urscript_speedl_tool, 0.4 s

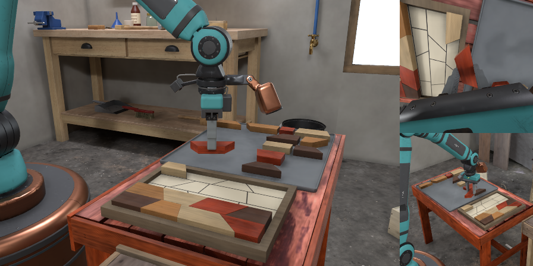R 27 273 791, 0 100 1, 4 -1 100, 34. Camera 926, 0 30 95, 100 1 0

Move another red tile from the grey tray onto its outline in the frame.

speedl(in_tool([0.013, -0.066, 0.050, 0.00, 0.00, 0.57]), a=5)
rq_move(199)
